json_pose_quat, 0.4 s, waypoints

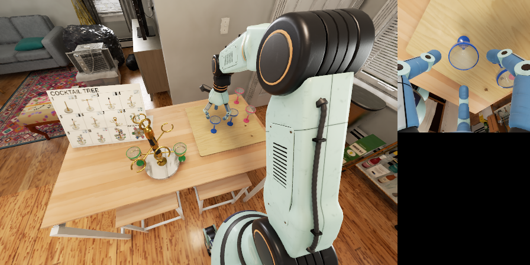R 514 -38 1043, 1 1 -100, 17 -98 -1, 76, tips 0 -46 146, 40 23 147, -40 23 147. Base. Head -16 52. Camera 43 189 1550, 59 -17 -79, -27 -96 0
{"arm": {"position": [0.514, -0.038, 1.043], "rotation": [0.003, -0.996, -0.088, -0.005], "gripper": 0.076, "thumb": [0.000, -0.046, 0.146], "index": [0.040, 0.023, 0.147], "middle": [-0.040, 0.023, 0.147]}, "base": [0.000, 0.000, 0.000], "head": [-0.278, 0.908]}

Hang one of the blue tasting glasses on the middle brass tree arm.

{"arm": {"position": [0.516, -0.036, 1.002], "rotation": [-0.003, -0.996, -0.088, -0.005]}}
